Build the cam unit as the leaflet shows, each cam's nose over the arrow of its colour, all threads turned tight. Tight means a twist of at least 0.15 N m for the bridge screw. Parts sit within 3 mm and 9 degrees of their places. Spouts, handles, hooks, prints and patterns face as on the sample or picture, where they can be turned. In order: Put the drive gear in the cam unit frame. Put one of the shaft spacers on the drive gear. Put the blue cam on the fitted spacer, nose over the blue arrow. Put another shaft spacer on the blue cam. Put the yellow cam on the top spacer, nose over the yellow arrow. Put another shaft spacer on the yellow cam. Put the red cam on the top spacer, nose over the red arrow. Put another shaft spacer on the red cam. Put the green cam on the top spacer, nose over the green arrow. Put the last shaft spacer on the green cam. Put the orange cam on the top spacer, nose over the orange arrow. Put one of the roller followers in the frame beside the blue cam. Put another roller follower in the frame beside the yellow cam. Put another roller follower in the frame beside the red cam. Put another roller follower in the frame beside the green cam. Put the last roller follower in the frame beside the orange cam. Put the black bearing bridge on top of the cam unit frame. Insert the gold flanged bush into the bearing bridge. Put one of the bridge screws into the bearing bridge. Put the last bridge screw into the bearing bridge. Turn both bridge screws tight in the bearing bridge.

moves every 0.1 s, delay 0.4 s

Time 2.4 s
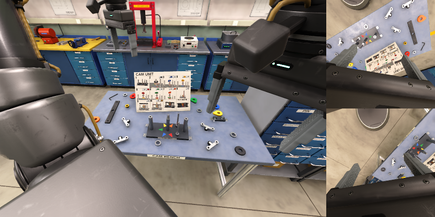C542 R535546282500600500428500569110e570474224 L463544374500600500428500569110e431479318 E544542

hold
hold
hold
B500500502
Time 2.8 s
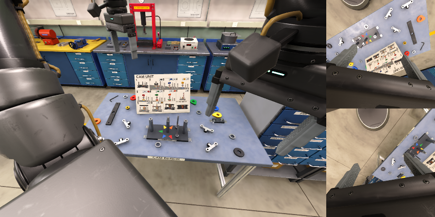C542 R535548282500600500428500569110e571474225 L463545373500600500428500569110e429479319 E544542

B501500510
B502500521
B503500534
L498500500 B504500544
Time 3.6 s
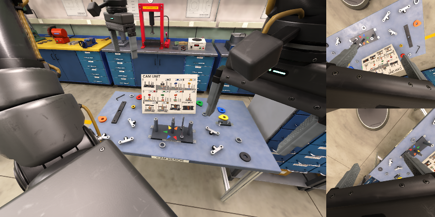C542 R535547282500600500428500569110e571474223 L463545373500600500428500569110e430479320 E544542

L499499499 B507501578
B508501580
R499500500 B508501582
B508501581
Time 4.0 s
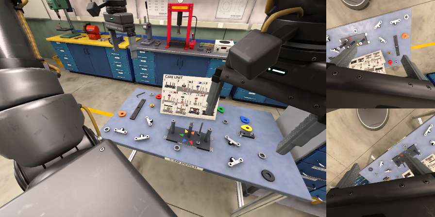C542 R535547282500600500428500569110e571474222 L463545373500600500428500569110e432479320 E544542

B507501578
B507501574
B506500567
L501499499 B506500562
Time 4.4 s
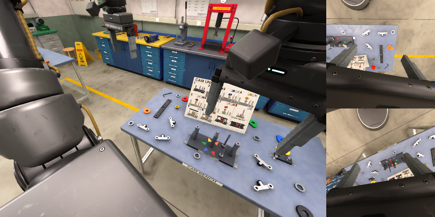C542 R535547282500600500428500569110e571474222 L463545373500600500428500569110e432479320 E544542

B505500553
R501500499 B504500544
L502500500 B503500534
B502500523
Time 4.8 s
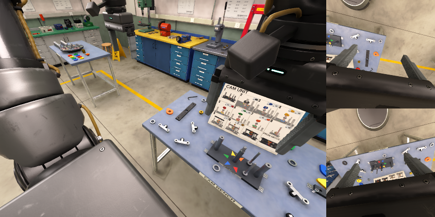C542 R535547282500600500428500569110e571474223 L463545373500600500428500569110e431479320 E544542

B501500511
R502500498 L502499499 B507500503
B520500499
R503500501 B533500499
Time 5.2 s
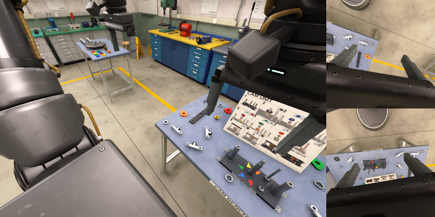C542 R535547282500600500428500569110e571474224 L463545373500600500428500569110e430479319 E544542

B537500499
B530500500
B516500499
B510500489
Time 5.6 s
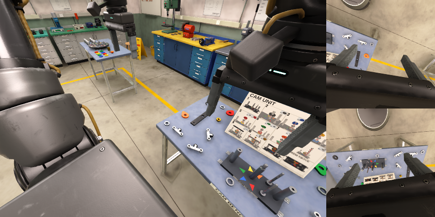C541 R536547282501600501428500569110e572474225 L464544374501600501428500569110e430479319 E544542

B514500472
L495495490 B521499457
L507500501 B524499453
R513504509 L514504510 B522499461
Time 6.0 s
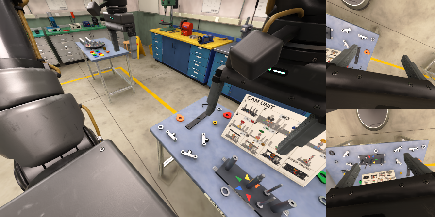C542 R535548282499600499428500569110e568474221 L463546373499600499427500569110e426478315 E544542

B513500479
L496500499
R487496490
hold
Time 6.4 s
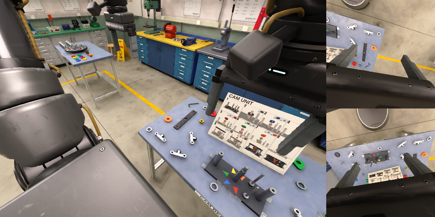C541 R535547282501600501428500569110e571474226 L464545374500600500428500569110e428479318 E544542

hold
hold
hold
hold
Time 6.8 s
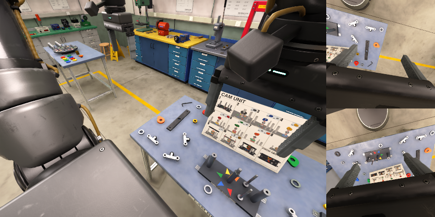C542 R534547280500600500428500569110e569473221 L462545372500600499428500569110e426478315 E544542

hold
hold
hold
E495502
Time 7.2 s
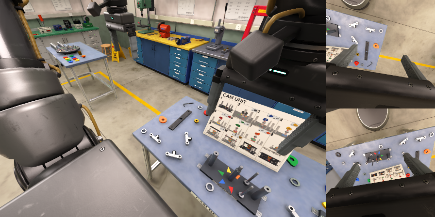C542 R535547282500600500428500569110e571474225 L463545374500600500428500569110e429479319 E544542

R503501501 E474509
L505502504 E443520
E409533
E385541
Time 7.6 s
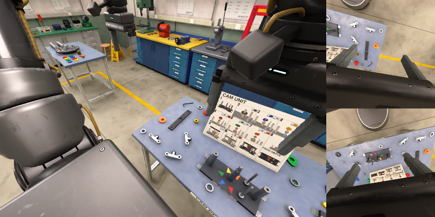C541 R535547282500600500428500569110e572474226 L463545374500600500427500569110e431479320 E544542

E376545
E385541
E411532
hold
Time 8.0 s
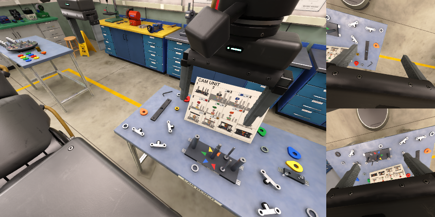C547 R520545289500600500413500549110e569472242 L428543360500600500413500549110e408476298 E530547

hold
hold
hold
hold
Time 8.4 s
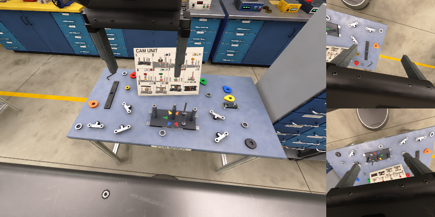C556 R490541294500600500400500505110e554468274 L376539316500600500400500505110e385473253 E503556

hold
hold
R505500501499502500500
R510500501499504500500
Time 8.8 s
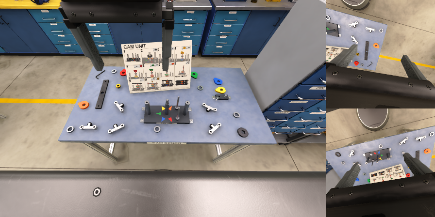C557 R486541293500600500400500500110e552468277 L371539310500600500400500500110e384472247 E500557

R521503502498508500500
R532508503497513500500
R541515504496517501500
R546519505496519501500
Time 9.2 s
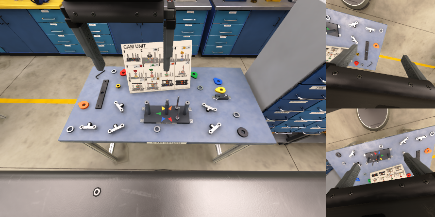C557 R488541293500600499400500502110e553468277 L371539310500600500400500500110e384472246 E500557

R548521506496519501500
R547522505496520501500
R545523504496520502500
R545525504496520502500
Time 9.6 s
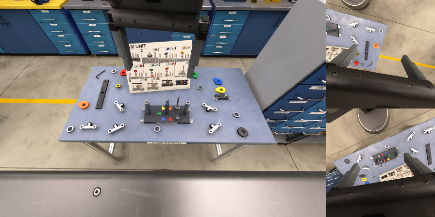C557 R501545295499600495402500521110e565470283 L371539310500600500400500500110e384472247 E500557

R546525504496520502500e552524504
R546526505496520502500e552525500
R544526505497520503500e551527497
R544528505497520503500e550530495
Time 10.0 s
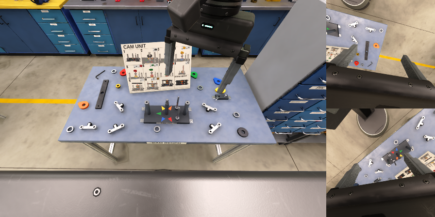C557 R520554297494599491412499548110e586478291 L371539310500600500400500500110e384472247 E500557

R542528505497520503500e549531491
R542529505497520503465e548533487
R542529506498520503500e546534484
R542530506498520503500e544536481
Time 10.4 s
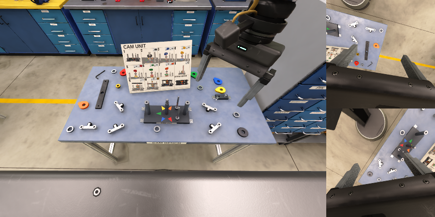C557 R538565299487598488429499571110e607489292 L371539310500600500400500500110e384472246 E500557

R541531505498520504500e542538477
R540532506499520504500e539539474
R539533506499520504500e536539471 L500500500
R539534506499520504500
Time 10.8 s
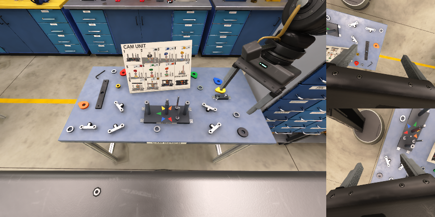C557 R555577301479597489452499588086e627503287 L371539310500600500400500500110e384472247 E500557

R538535506500520504500
R537535506500520504500
R536537506500520504500
R536538507500520504500
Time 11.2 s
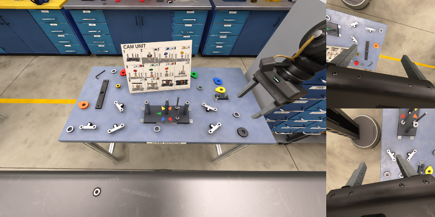C557 R571591304470595494479500598075e643518277 L371539310500600500400500500110e384472247 E500557

R534540507501520504500
R532540507502520504500
R530542506502520504500
R529542506502520503500
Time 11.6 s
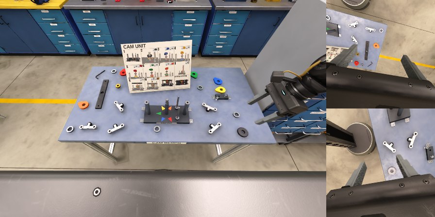C557 R586606306464593503507500600075e654535263 L371538310500600500400500500110e384472247 E500557

R527545506502521503500
R524546506503521504500
R520548506503521504500
R516547506503520504500
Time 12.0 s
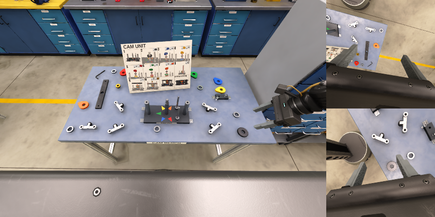C557 R600623309460591515535500594075e659548249 L371538310500600500400500500110e384472247 E500557

R512545505503518503500
R508539504503515502500
R503529503503512502500
R500518503502508502500
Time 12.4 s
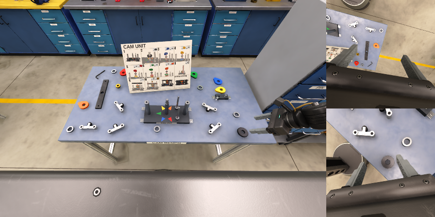C557 R609642311462588529561500579075e660553241 L371538310500600500400500500110e384472247 E500557

R499508502
R499502501501501500500
R499500500
hold
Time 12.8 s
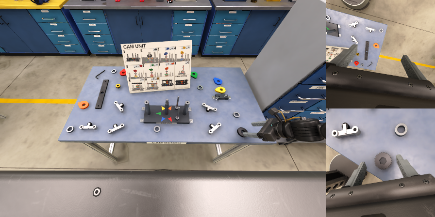C557 R612657312467586539575500566075e660556244 L371538310500600500400500500110e384472247 E500557

hold
R498503502500497500500
R497508504500495500500
R497518504499494500500
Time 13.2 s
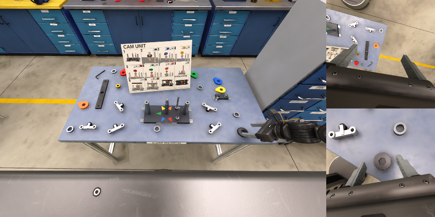C557 R612658313467585540577499564075e660556245 L371539310500600500400500500110e384472247 E500557

R497524504499495500500e495511521
R498522502e496512514
R499516500
R500508500
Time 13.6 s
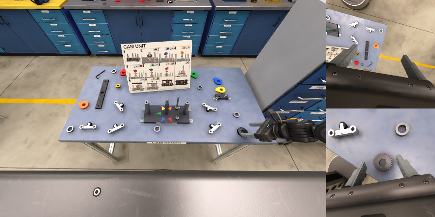C557 R612660314465585539574499568075e659557247 L371539310500600500400500500110e384472247 E500557

hold
hold
R500499500500500500470
hold
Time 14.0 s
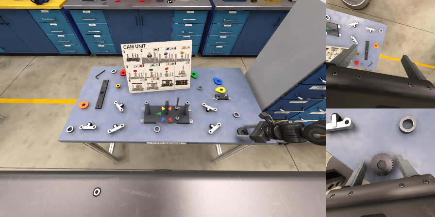C557 R611669314464586537571500570075e658561253 L371539310500600500400500500110e384472246 E500557

hold
hold
hold
hold
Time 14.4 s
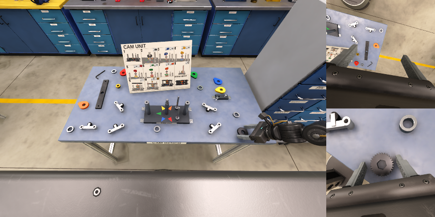C557 R611669314464586537571500570066e658561254 L371539310500600500400500500110e384472247 E500557

R500492500500501500490
R498483501500502500500
R489471504500505500500
R477462506500508500500
R465460509500511500500
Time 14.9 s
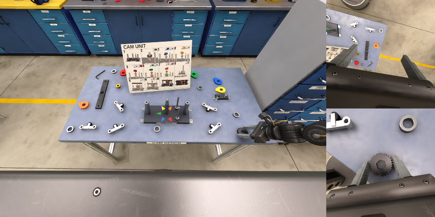C557 R611669314464586537571500570057e658561254 L371539310500600500400500500110e384472247 E500557

R457464513500512500500
R451469515500512501500
R449473515500512501500
R448476515500512500500
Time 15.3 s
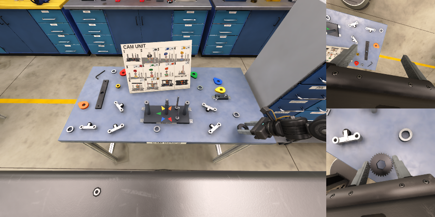C557 R605656316468586540577500563057e658558250 L371539310500600500400500500110e384472247 E500557

R447478515500512500500
R445480515500513500500
R445482515500513500500
R444482515500513500500
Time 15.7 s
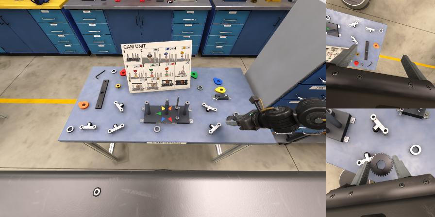C557 R585644321474586545587500549057e656557262 L371539310500600500400500500110e384472247 E500557

R445483515500513500500e400459583
R445485515500513499500e390458567
R445485515500513499500e387457548
R445487514499513500500e396461528
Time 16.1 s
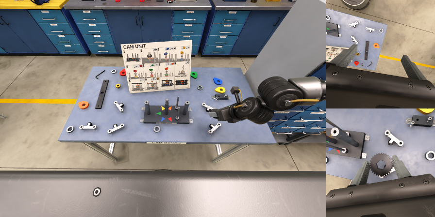C557 R563636327482585549594500533057e638553294 L371539310500600500400500500110e384472247 E500557

R445488514500513500500e410471515
R444490514500513500500e420482506
R446491514500513500500e429485499
R447493513500512501500e438489495
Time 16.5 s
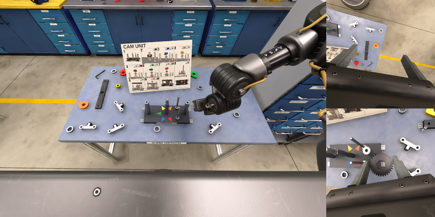C557 R541630334492585551599500517057e596537322 L371539310500600500400500500110e384472246 E500557

R453495511500510501500e450497494
R466500508500507500500e463503495
R480503505500504500500
R492503502
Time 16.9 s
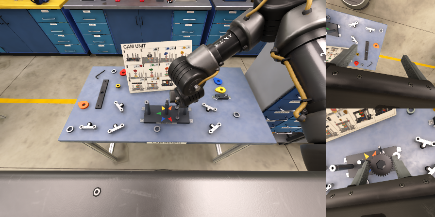C557 R519626340501586552600500498057e562528325 L371538310500600500400500500110e384472247 E500557

hold
hold
hold
hold
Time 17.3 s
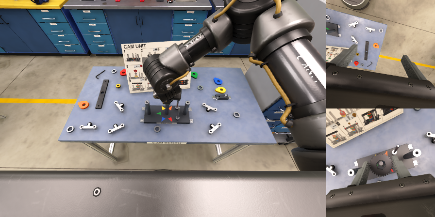C557 R506626343506586551599500489057e546528323 L371539310500600500400500500110e385472247 E500557

R501502502500501500500
R501505503
R501512503
R501520501
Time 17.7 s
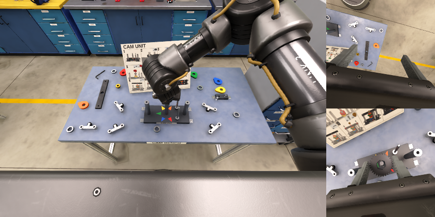C557 R506626343505586551599500490057e545529323 L371539310500600500400500500110e384472247 E500557

R501527500
R500530499
R500534499
R501538500
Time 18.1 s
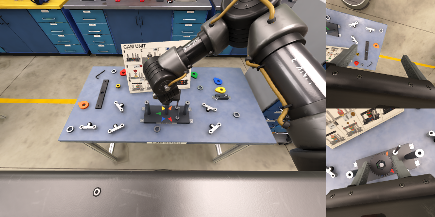C557 R506630344506586551599500489057e545531323 L371539310500600500400500500110e384472247 E500557

R500542500
R500543500e501543500
R500538500e504541499
R501531500e507537498
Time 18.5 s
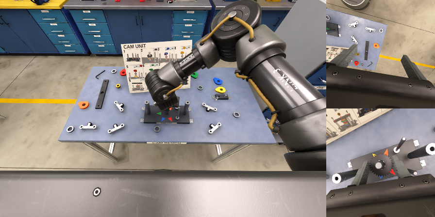C557 R506643344506586551599500489057e544541325 L371539310500600500400500500110e384472247 E500557

R501520500e508525499
R500511500e506517499
R500504500
hold
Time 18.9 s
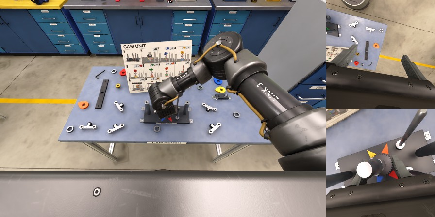C557 R506660344506586551599500489057e544558325 L371539310500600500400500500110e384472247 E500557

hold
hold
R500500500500500500513
hold
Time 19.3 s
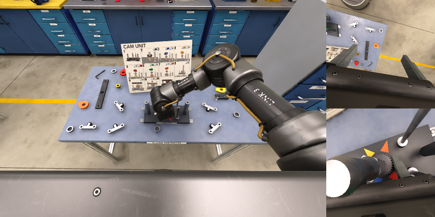C557 R506664344506586551599500489057e546565325 L371538310500600500400500500110e384472247 E500557

hold
hold
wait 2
R500495500
R500487500
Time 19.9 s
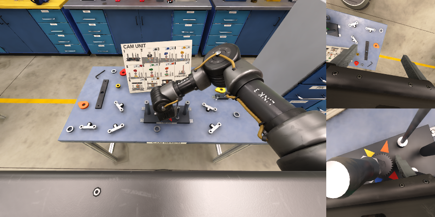C557 R506664344506586551599500489070e546565325 L371538310500600500400500500110e384472247 E500557

R501473500
R501458500e502467503
R501450500499503501500e498452503
R502452500497509503500e498448500
R507460502495514505500e503449498
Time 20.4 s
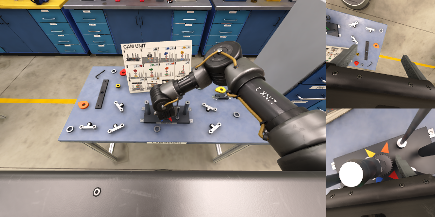C557 R506661344506586551599500489070e546564325 L371538310500600500400500500110e384472247 E500557

R514466506494517506500e515460499
R521472510494518506500e525471500
R527478512494518506500e534484502
R531484512494519505500e536490502
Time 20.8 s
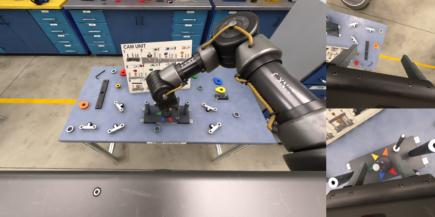C557 R507642344507587548598503481070e547547326 L371539310500600500400500500110e384472247 E500557

R534489512494519505500e536493501
R535494511494519504500e533496500
R536496510494520503500e532498499
R537499509495520503500e531500498
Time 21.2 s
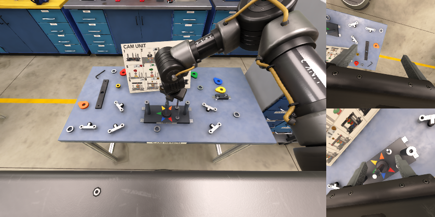C557 R516631348510592539590508456070e556534326 L371539310500600500400500500110e384472247 E500557

R538502508495520503500
R538503507495520502500
R538505505495520501500
R538506504496520500504e520502497
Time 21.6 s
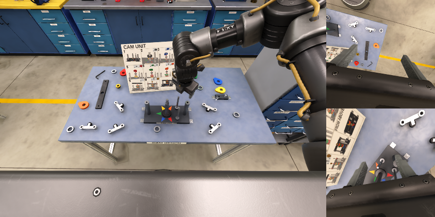C557 R530629352514595527573508433070e570532326 L371539310500600500400500500110e384472247 E500557

R537507502496520500500e517496496
R537507502496520500500e514499497
R537509500496520499500
R537510499497520498500
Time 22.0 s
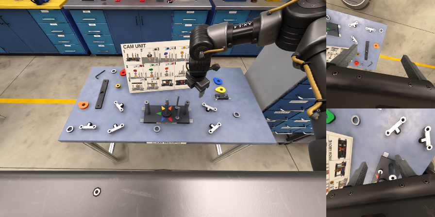C557 R545630355518597516551505414070e581534325 L371538310500600500400500500110e384472247 E500557

R537511498497520498500
R537511498497520498500
R537512496497520497500
R536513495497520496500
